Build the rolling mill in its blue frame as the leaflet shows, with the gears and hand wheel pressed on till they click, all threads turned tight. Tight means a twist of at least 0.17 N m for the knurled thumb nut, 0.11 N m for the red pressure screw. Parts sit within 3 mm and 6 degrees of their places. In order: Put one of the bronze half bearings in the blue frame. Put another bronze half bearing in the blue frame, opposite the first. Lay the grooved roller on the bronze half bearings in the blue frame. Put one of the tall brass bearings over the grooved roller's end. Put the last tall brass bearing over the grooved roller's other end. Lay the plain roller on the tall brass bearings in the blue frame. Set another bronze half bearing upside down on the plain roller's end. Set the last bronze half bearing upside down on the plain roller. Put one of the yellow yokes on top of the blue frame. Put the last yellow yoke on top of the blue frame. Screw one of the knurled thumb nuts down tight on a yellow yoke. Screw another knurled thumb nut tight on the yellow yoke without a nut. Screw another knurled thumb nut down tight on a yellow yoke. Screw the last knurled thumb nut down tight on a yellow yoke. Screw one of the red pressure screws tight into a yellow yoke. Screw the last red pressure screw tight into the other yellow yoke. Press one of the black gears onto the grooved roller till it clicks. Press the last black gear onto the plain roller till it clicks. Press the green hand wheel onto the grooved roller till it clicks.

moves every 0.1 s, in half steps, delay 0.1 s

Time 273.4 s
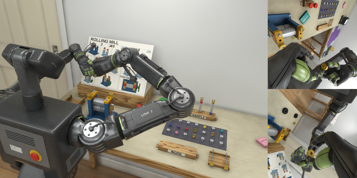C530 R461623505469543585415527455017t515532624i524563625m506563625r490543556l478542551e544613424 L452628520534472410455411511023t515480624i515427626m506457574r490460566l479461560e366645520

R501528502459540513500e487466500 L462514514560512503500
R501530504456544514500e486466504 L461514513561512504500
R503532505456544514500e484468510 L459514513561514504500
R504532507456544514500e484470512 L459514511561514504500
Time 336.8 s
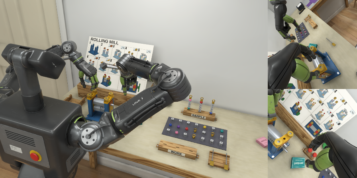C530 R492650505500600500509500600034t514522625i523571625m506571626r490541566l478539560e535593419 L444652517501600500409500540035t515478624i524429625m506428625r490459565l478461559e355634520

hold
R502500501t501498500i500502500m500503500
R518508510500504500500
R535520521500510500500i500502500e513524512
R553530533500514500500e518536518
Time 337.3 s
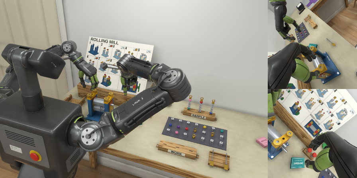C530 R493651506500600500510500599037t515521625i523573625m506573626r490541566l478539560e536593419 L444652517501600500409500540035t515478624i524429625m506428625r490460566l479461559e355634520

R564536538502516501500
R571540542502518499500
R574542545501520498500e511536526
R571540542500518500500e510540528
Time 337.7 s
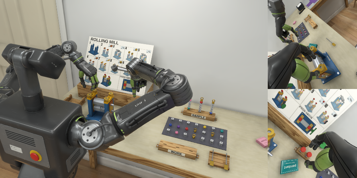C530 R507659515500600500522500598039t515520625i523574625m506574626r490541566l478539560e539600423 L444652517501600500409500540035t515478624i524429625m506428625r490460566l479461559e355634520

R562540537500516500500 L498498499
R544540526502512499500
R525542516502508499500
R509542505
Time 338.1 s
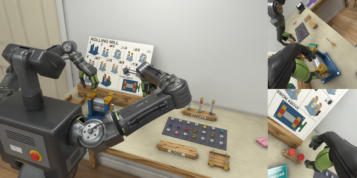C530 R520668523500600500533500594039t515520625i523574625m506574626r490541566l478539560e540607429 L444652517501600500409500540035t515478624i524429625m506428625r490460566l479461559e355634520

R500538500
R499522498
hold
R496498499
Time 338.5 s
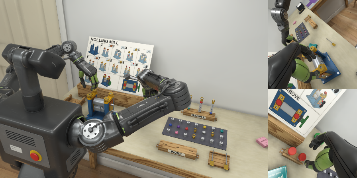C530 R521676524500600500535500594039t515520625i523574625m506574626r490541566l478539560e541611430 L444652517501600500409500540035t515478624i524429625m506428625r490460566l479461559e355634520

hold
R497500497
R495516496
R491534495498500499500
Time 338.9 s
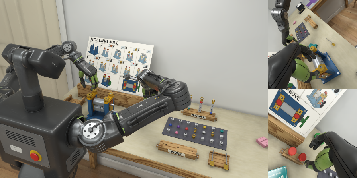C530 R521676524500600501535499594039t515520625i523574625m506574626r490541566l478539560e541611430 L444652517501600500409500540035t515478624i524429625m506428625r490460566l479461559e355634520

R493542496
R495538496
R497528497
R499518498
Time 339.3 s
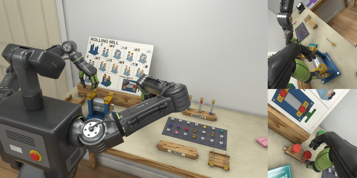C530 R520684523500600500535500594039t515520625i523574625m506574626r490541566l478539560e541614432 L444652517501600500409500540035t515478624i524429625m506428625r490460566l479461559e355634520

R499512498
R498510499e503516503
R498506499
hold
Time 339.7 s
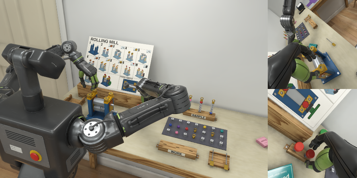C530 R520688523500600500535500594039t515520625i523574625m506574626r490541566l478539560e542616433 L444652517501600500409500540035t515478624i524429625m506428625r490460566l479461559e355634520

hold
hold
R499494498t500513500i500488500m500488500
hold
Rt500503499i500497499m500497499
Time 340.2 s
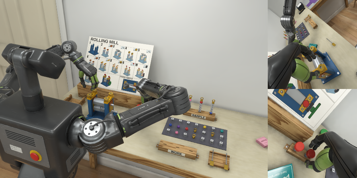C530 R520688523500600500535500594034t515523625i524571626m506572626r490541566l478539560e542617433 L444652517501600500409500540035t515478624i524429625m506428625r490460566l479461559e355634520

Rt500507498i500499499m500498498r500500499l501500499
Rt501516495i499495498m499495497r500500497l501501498
Rt502522493i499490497m499490496l501501497
Rt502519493r500500497
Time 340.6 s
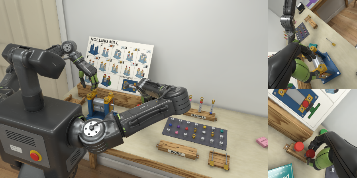C530 R520688523500600500535500594022t515530624i524566625m506567625r490541565l479539559e542617433 L444652517501600500409500540035t515478624i524429625m506428625r490460566l479461559e355634520

Rt502518494i498489497m500489496r500500497l500500498
Rr500500497l500500498
Rm500490497r500500497l500500498
Rr500500497l500501498
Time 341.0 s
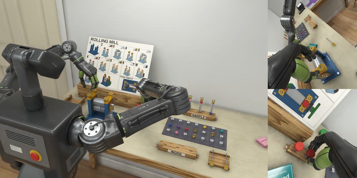C530 R520688523500600500535500594020t515531624i523566625m506566625r490541561l479540555e542617433 L444652517501600500409500540035t515478624i524429625m506428625r490460566l479461559e355634520

hold
Rr500501497l500501498
hold
R498494499 L496498501500498500500
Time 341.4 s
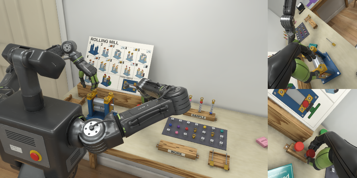C530 R520688523500600500535500594020t515531624i523566625m506566625r490541558l479541553e542617433 L444652517501600500409500540035t515478624i524429625m506428625r490460566l479461559e355634520

R498480499t501518494r499501499l500501499 L481494509500486500500
R498464499 L465490519500470500500
R493446496500498500500 L448490526500456500500
R487434496501492498500 L438492534500448500500
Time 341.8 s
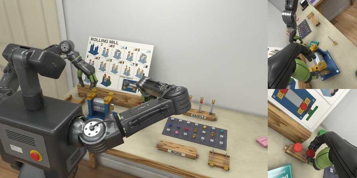C530 R520685523500600500535500594020t515531624i523566625m506566625r490542557l478542552e542616432 L441651519500600500405500530035t515478624i524429625m506428625r490460566l479461559e350634519

R464430494501476498500 L435494537500444500500
R443432489500460500500e498478487 L435498537500442500500
R427438486500446500500e497478489 L442500533500448500500
R419444484500440500500 L450498529500456500500
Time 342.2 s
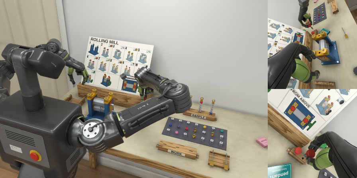C530 R513671522501600500518500598020t515531624i523566625m506566625r490542557l478542551e542611429 L428650527500600500401500490035t515478624i524429625m506428625r490460566l479461559e335633514

R415448485500438500500 L457496525500462500500
R415448485500438500500 L463498520500468500500
R417448485500438500500 L478498510500480500500
R417448485500438500500 L493498502
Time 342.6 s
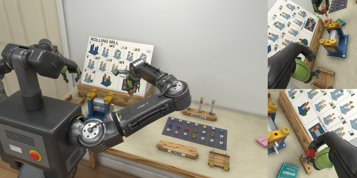C530 R496660519501600501474500596020t515531624i523566625m506566625r490542557l478542551e541609429 L418650533501600500408501461035t515478624i524429625m506428625r490460566l479461559e327632509

R417450484500438500500e484494533
R421452485500440500500e480492538
R429458485500448500500e480496538
R441470489500456500500e481498536
